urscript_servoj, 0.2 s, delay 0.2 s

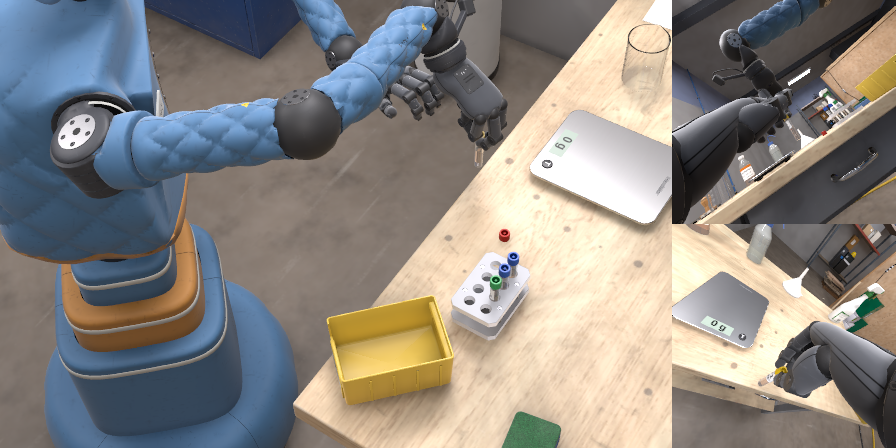R joints 116 23 -110 79 75 -94 110, 645 -214 110, 0 0 -100, 54 -84 0, 6, tips 16 34 123, 24 57 124, 6 57 123, -14 43 56. L joints 79 23 -105 88 92 33 -20, 573 -100 26, 45 -76 -47, -22 42 -88, 0, tips 67 -95 79, 27 -81 105, 6 -85 110, -16 -79 106. Torso joints 307. Camera 314 -1375 1409, 5 62 -78, 98 -17 -7
servoj([2.0263, 0.3966, -1.9193, 1.3724, 1.3009, -1.6428, 1.9204]) # right
rq_move(238) # right
set_thumb([0.016, 0.034, 0.123]) # right
set_index([0.024, 0.057, 0.124]) # right
set_middle([0.006, 0.057, 0.123]) # right
set_ring([-0.014, 0.043, 0.056]) # right
servoj([1.3767, 0.3958, -1.8265, 1.5346, 1.6054, 0.5674, -0.3439]) # left
rq_move(255) # left
set_thumb([0.067, -0.095, 0.079]) # left
set_index([0.027, -0.081, 0.105]) # left
set_middle([0.006, -0.085, 0.110]) # left
set_ring([-0.016, -0.079, 0.106]) # left
set_torso([0.307])

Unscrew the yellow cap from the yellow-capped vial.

servoj([2.0379, 0.3699, -1.9064, 1.3884, 1.3191, -1.6722, 1.9513]) # right
rq_move(255) # right
set_thumb([0.021, 0.064, 0.111]) # right
set_index([0.023, 0.042, 0.118]) # right
set_middle([0.006, 0.043, 0.116]) # right
set_ring([-0.013, 0.043, 0.057]) # right
servoj([1.4470, 0.3674, -1.8718, 1.5153, 1.5054, 0.5360, -0.7874]) # left
